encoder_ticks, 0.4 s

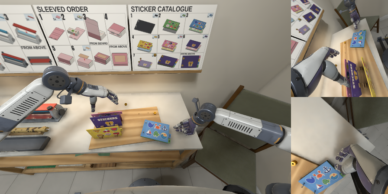R joints 45 69 -70 118 76 -64 138, 415 -215 42, 4 81 -59, 0 -59 -81, 13, tips 15 33 125, 24 61 125, 6 61 125, -10 40 66, -22 40 58. L joints 53 60 -42 120 91 -76 -13, 457 190 233, 0 0 -100, -41 91 0, 96, tips 15 12 123, 21 -106 124, 4 -106 125, -13 -107 122, -28 -104 102. Torso joints 728. Base. Head -3 45. Camera 131 -4 621, 70 -3 -71, -4 -100 0
2562,2830,1255,3396,2917,1315,3614,13,15,33,125,24,61,125,6,61,125,-10,40,66,-22,40,58,2654,2725,1575,3416,3078,1183,1895,96,15,12,123,21,-106,124,4,-106,125,-13,-107,122,-28,-104,102,728,0,0,2048,2019,2566

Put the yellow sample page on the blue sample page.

2486,2911,1258,3467,2776,1561,3495,12,15,33,125,24,60,125,6,60,125,-10,40,66,-21,40,59,2654,2725,1575,3415,3079,1183,1895,96,15,12,123,21,-106,124,4,-106,125,-13,-107,122,-28,-104,102,728,0,0,2048,2020,2566
